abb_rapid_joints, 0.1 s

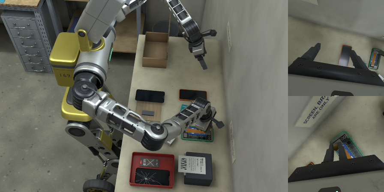R joints 80 27 -99 77 -109 59 -96, 569 -111 47, 31 10 -95, -41 -88 -23, 15. L joints 110 44 -116 104 -103 62 -116, 532 200 185, 44 0 -90, 1 -100 0, 95. Torso joints 421. Base. Camera 334 -896 1286, -6 61 -79, 100 10 0
T_ROB_R: MoveAbsJ [79.8,26.6,-99.4,77.4,-108.7,59.4,-95.8], vmax, fine, tool0;
T_ROB_R: g_MoveTo 14.6;
T_ROB_L: MoveAbsJ [109.6,44.3,-116.1,103.9,-102.9,62.0,-115.8], vmax, fine, tool0;
T_ROB_L: g_MoveTo 95.5;
Set_torso [421.4];
Set_base [0.0,0.0,0.0];

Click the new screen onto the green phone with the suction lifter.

T_ROB_R: MoveAbsJ [81.9,20.7,-100.9,71.7,-106.6,67.2,-97.6], vmax, fine, tool0;
T_ROB_R: g_MoveTo 0.0;
T_ROB_L: MoveAbsJ [109.5,44.3,-116.1,103.9,-103.0,62.0,-115.7], vmax, fine, tool0;
Set_base [0.1,0.0,0.0];
